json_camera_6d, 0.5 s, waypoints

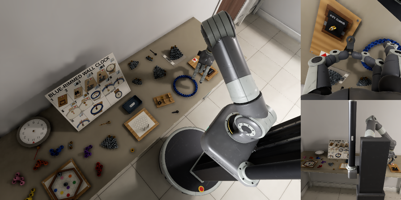R 359 -225 1222, -7 43 90, -36 83 -42, 7, tips 0 -18 158, 30 101 173, 0 12 160, -30 100 173. Base. Camera 1049, 8 -43 -90
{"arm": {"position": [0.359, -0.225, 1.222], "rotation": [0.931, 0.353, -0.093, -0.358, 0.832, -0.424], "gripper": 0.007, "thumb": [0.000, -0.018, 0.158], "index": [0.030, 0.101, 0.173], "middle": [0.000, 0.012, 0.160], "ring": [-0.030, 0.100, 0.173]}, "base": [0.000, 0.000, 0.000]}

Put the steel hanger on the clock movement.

{"arm": {"position": [0.408, -0.271, 1.247], "rotation": [0.689, 0.675, -0.265, -0.722, 0.602, -0.342], "gripper": 0.000, "thumb": [0.000, -0.015, 0.157], "index": [0.030, 0.100, 0.174], "middle": [0.000, 0.009, 0.158], "ring": [-0.030, 0.100, 0.173]}, "base": [0.000, 0.000, 0.000]}
